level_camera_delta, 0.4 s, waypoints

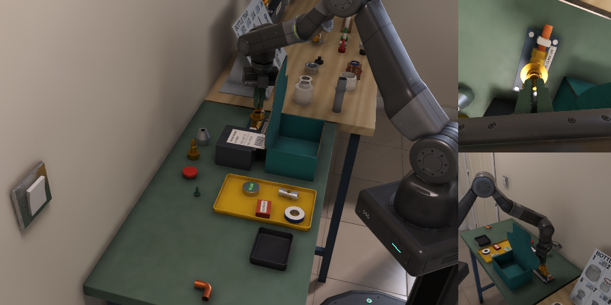R 131 783 1390, 0 100 0, 99 0 12, 6. Base. Camera 887, 3 58 82, 100 -4 0

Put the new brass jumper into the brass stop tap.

R500499498500500500494 B500500500
